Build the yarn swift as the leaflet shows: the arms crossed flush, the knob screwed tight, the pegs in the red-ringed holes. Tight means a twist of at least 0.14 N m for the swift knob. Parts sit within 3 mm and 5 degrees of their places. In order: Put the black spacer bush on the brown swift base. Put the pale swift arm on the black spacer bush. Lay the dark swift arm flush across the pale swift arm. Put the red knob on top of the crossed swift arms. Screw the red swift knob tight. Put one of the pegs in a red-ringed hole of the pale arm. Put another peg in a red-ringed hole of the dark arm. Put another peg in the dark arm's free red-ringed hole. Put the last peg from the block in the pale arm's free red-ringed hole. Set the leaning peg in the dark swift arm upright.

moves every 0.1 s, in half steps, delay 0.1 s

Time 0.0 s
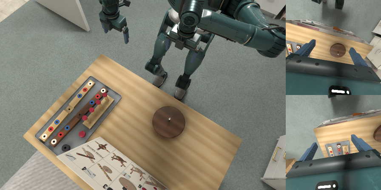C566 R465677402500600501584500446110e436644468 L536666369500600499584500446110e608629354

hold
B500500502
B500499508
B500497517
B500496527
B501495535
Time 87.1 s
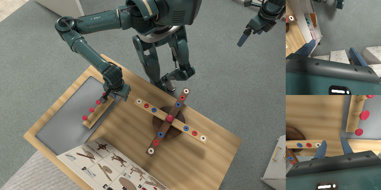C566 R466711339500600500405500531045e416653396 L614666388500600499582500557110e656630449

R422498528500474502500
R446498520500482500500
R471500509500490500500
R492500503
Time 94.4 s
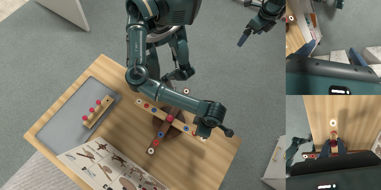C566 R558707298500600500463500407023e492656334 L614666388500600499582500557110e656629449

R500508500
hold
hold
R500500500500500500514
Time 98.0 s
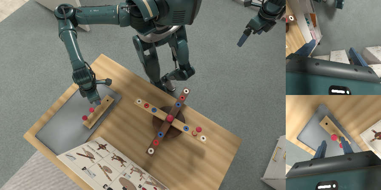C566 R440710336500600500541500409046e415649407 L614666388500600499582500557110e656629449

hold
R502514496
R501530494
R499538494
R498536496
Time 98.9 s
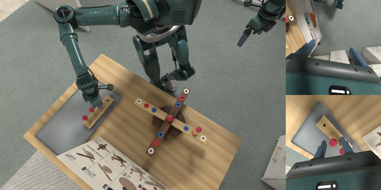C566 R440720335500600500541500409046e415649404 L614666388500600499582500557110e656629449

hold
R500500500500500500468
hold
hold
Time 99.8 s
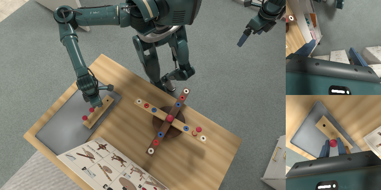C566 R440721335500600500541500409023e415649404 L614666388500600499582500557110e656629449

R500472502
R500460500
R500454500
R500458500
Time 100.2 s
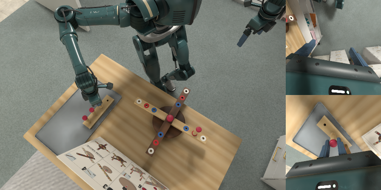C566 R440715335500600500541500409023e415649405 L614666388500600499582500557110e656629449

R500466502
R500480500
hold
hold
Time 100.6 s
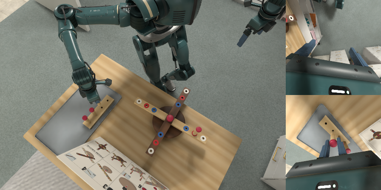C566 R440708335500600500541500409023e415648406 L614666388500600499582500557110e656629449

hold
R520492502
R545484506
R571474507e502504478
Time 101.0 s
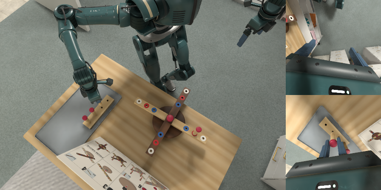C566 R443707335500600500541500409023e415648406 L614666388500600499582500557110e656629449

R587468507500498500500e504508463
R597466508e507510451
R601468508502498498500
R602470510502498498500
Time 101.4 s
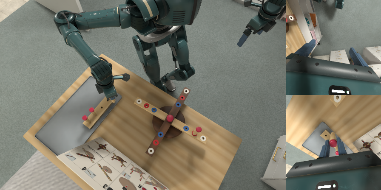C566 R462700337499600500542500409023e416649398 L614666388500600499582500557110e656629449

R602474510
R603476510500498500500
R603480508
R603484508500498498500
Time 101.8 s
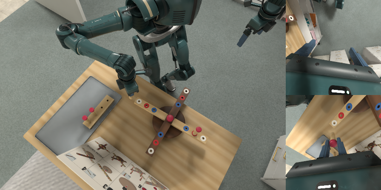C566 R485694339499600500543500410023e421650382 L614666388500600499582500557110e656629449

R603486510500498498500
R603490510
R605498509500498500500
R605506507500496500500
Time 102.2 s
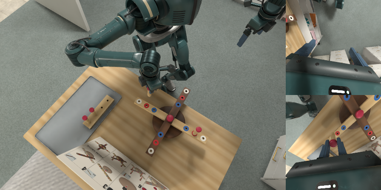C566 R507692340500600500544500410023e433652361 L614666388500600499582500557110e656629449

R605512507e589506425
R603516510
R603516510500498498500
R601522508
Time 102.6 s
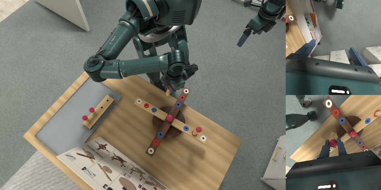C566 R530695342499600500546500411023e453654345 L614666388500600499582500557110e656629449

R593526507
R563530506500498498500
R530532503
R508522499
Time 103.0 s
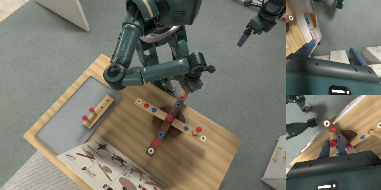C566 R546701344500600500547500412023e472657337 L615666388500600499582500557110e656629449

hold
R500500500
hold
hold
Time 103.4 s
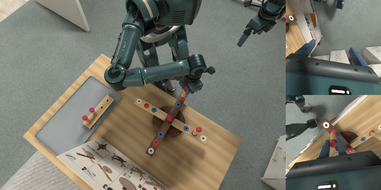C566 R547703344500600500547500412023e472658337 L614666388500600499582500557110e656629449

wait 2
R500508498
R500518496
R500522496
R500520498
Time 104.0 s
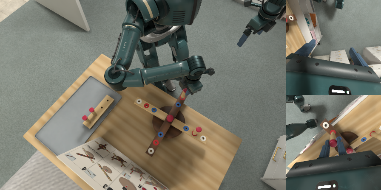C566 R547705343500600500547500412023e472659337 L614666388500600499582500557110e656629449

R500520500
R500518500
R500510500
hold
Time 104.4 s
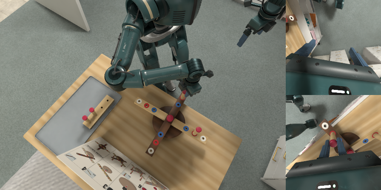C566 R547709343500600500547500412023e472661337 L614666388500600499582500557110e656629449

R500500500
hold
R500500500500500500514
hold
hold
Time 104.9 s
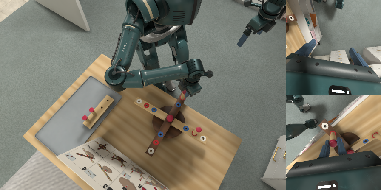C566 R547709343500600500547500412027e472661337 L614666388500600499582500557110e656629449

hold
R500496500
R500478500
R494458501500500500509
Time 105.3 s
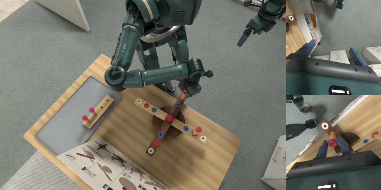C566 R547709343500600500547500412037e472661337 L614666388500600499582500557110e656629449

R467452495
R435460489500498502500
R412480485
R400500484500498500500
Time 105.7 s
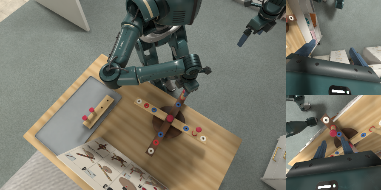C566 R540700342500600500548500412046e466657339 L614666388500600499582500557110e656629449

R396512484500496500500
R396512484
R398510484
R396510482500498502500
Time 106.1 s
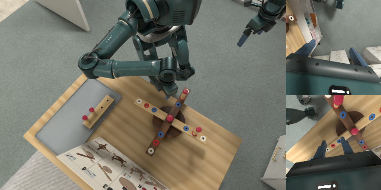C566 R518701339500600499550499413046e444655351 L614666388500600499582500557110e656630449

R394512483500496502500
R396512482
R396512482500498500500e446484580
R398510482500498500500e454492579
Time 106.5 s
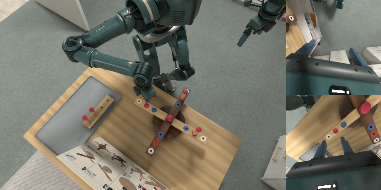C566 R498703335500600500551500414046e428651369 L614666388500600499582500557110e656630449

R396510482500496500500e462492576
R396510484e473488567
R396512484500498502500
R396512482500498502500
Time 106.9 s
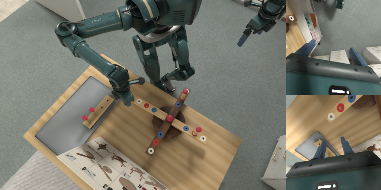C566 R473705331501600500553500415046e420649385 L614666388500600499582500557110e656629449

R398510482
R398510482500496500500
R398510484
R404510486498498500500e496504521
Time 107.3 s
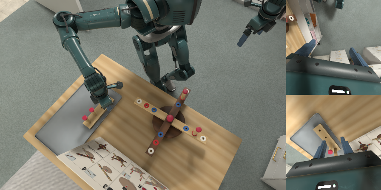C566 R450708328500600500555500416046e417646395 L614666388500600499582500557110e656629449

R422508488498498502500
R449504491
R474502497
hold
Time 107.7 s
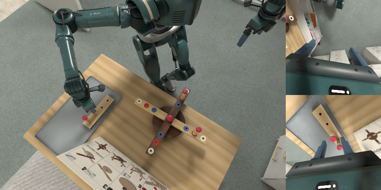C566 R434709325500600500556500417046e416647398 L614666388500600499582500557110e656630449

hold
hold
hold
R502516498
R504530496
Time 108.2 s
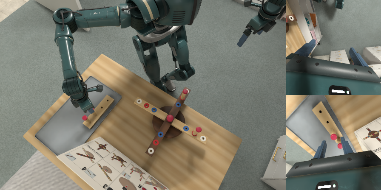C566 R433710325500600500556500417046e416646399 L614666388500600499582500557110e656630449

R502536496
R502538498
R500534500
R500526500
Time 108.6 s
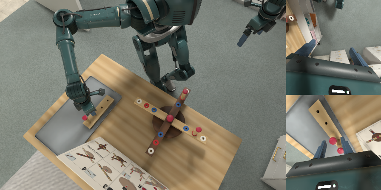C566 R433718324500600500556500417046e417647397 L614666388500600499582500557110e656630449

R500516500
hold
hold
R500498500500500500469
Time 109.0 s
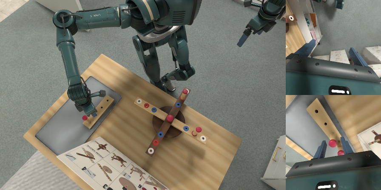C566 R433721324500600500556500417046e417647396 L614666388500600499582500557110e656630449

hold
hold
hold
hold
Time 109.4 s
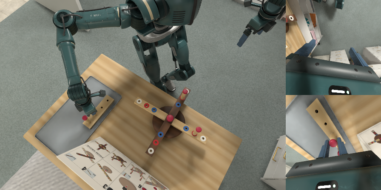C566 R433721324500600500556500417024e417647396 L614666388500600499582500557110e656630449

hold
R500498500
R500486500
R500472500
R500460502e499502506
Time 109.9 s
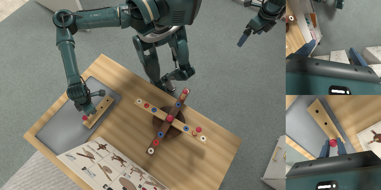C566 R433719324500600500556500417023e417647396 L614666388500600499582500557110e656630449

R500456502e499502506
R500458500e499500506
R500466500
R500482500
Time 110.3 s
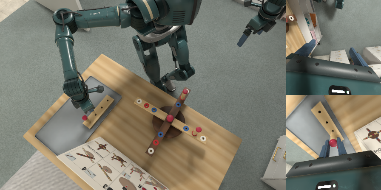C566 R433710325500600500556500417023e416647398 L614666388500600499582500557110e656629449

R500494500
hold
hold
R521498490
R544494479500498500500
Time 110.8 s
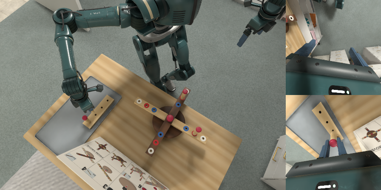C566 R433708325500600500556500417023e416646398 L614666388500600499582500557110e656629449

R567490467
R584488457500498500500
R594488454
R596488454500498498500
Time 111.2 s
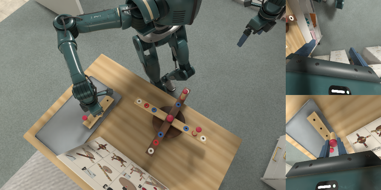C566 R446706318500600500557500418023e419647388 L614666389500600499582500557110e656629449

R594488454500496498500
R596486452
R596486452500498500500
R596486452500498500500
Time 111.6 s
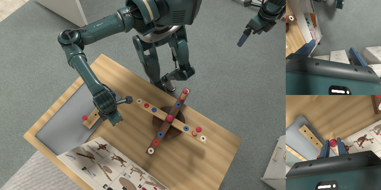C566 R467704308500600500559500419023e426650371 L614666388500600499582500557110e656629449

R596486454
R594486454498496500500
R594486454e572508432
R594488454500498500500e578502438
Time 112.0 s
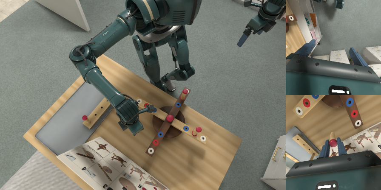C566 R488701298500600500560500420023e439655355 L614666388500600499582500557110e656629449

R594490452500498500500e585502443
R588496457500498500500e584504451
R559510472498498498500e551502473
R531522485498498498500
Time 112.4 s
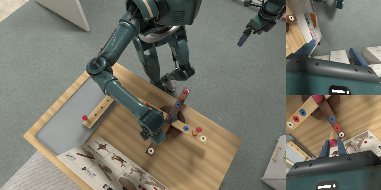C566 R507699288500600501561501421023e457655343 L614666388500600499582500557110e656629449

R510518495
R502508498
hold
hold
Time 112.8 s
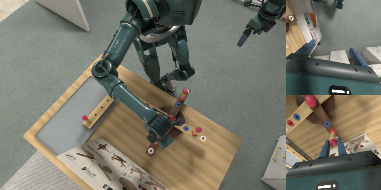C566 R512702286500600500562500422023e461656341 L614666388500600499582500557110e656629449

hold
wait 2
R498508500
R498516502
R498518502
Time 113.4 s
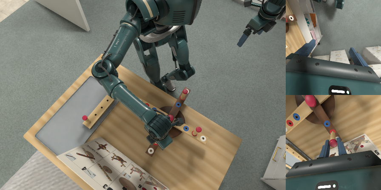C566 R511703286500600500562500422023e460656341 L614666388500600499582500557110e656629449

R500518500
R500516500
R500516500
R500516500
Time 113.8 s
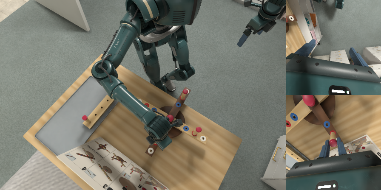C566 R511707286500600500562500422023e460657341 L614666388500600499582500557110e656629449

R500514500
R500510500
hold
hold
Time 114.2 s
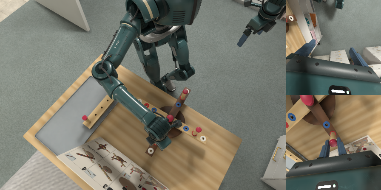C566 R511709286500600500562500422023e460658341 L614666388500600499582500557110e656629449

hold
R500500500500500500515
R500500500500500500514
hold
hold
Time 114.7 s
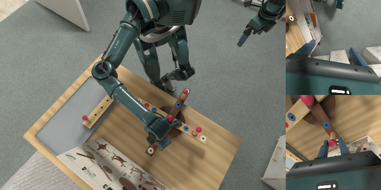C566 R511709286500600500562500422036e460658342 L614666388500600499582500557110e656629449

R500488500
R500466500
R484454506500500500509
R455454517500498500500
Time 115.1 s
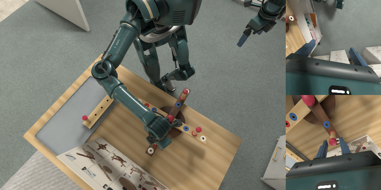C566 R511707286500600500562500421037e460657341 L614666388500600499582500557110e656629449

R428470523
R409492529500496500500
R403510532
R403514532500496502500
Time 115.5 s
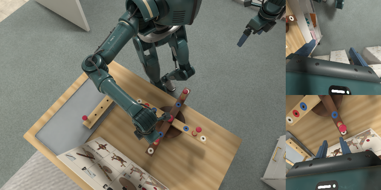C566 R497700291500600499563499423043e448655348 L614666388500600499582500557110e656629449

R403514532
R403514532502496500500
R405514532
R401514532500498500500
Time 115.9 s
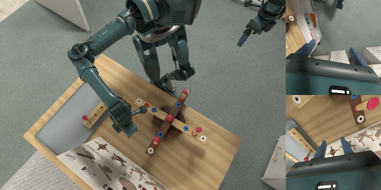C566 R476703298500600500565500424046e434653360 L614666388500600499582500557110e656629449

R401514534500496500500
R403514532
R403514532500496502500e468490558
R403512532e472496557
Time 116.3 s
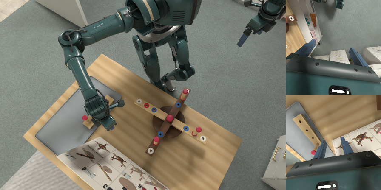C566 R455706305501600500567500426046e425650374 L614666388500600499582500557110e656629449

R403512532500498500500
R405514532500498500500
R418512526500496500500
R440508520
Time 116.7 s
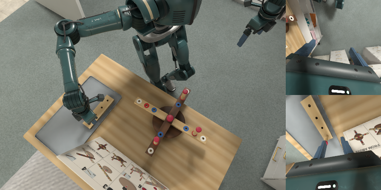C566 R434709312500600500569500427046e419648386 L614666388500600499582500557110e656629449

R465506512
R484502506
hold
hold
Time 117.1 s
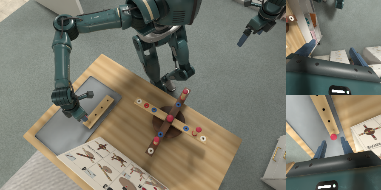C566 R425710315501600500570499428046e418647390 L614666388500600499582500557110e656629449

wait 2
R502516498
R504530496
R504538498
R502536498
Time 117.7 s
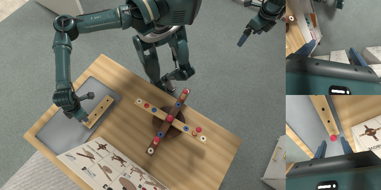C566 R426713315500600500570500428046e418647389 L614666388500600499582500557110e656629449

R500534500
R500528500
R500516500
hold
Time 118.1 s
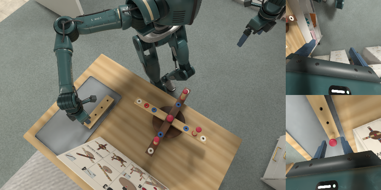C566 R426720314500600500570500428046e419647388 L614666388500600499582500557110e656629449

hold
R500498500500500500469
hold
hold
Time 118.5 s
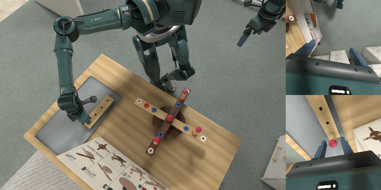C566 R426721314500600500570500428041e419647388 L614666388500600499582500557110e656629449

hold
hold
hold
R498498500
R500486500
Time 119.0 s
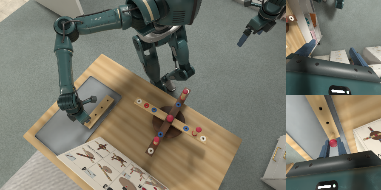C566 R426721314500600500570500428023e419647388 L614666388500600499582500557110e656629449

R500472500
R500462500
R498454502e497504508
R500458502
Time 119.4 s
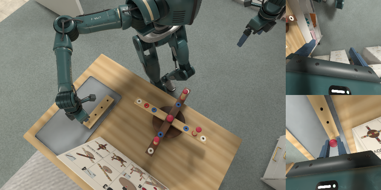C566 R426717314500600500570500428023e419647389 L614666388500600499582500557110e656629449

R502466500
R500482500
R500494500
hold
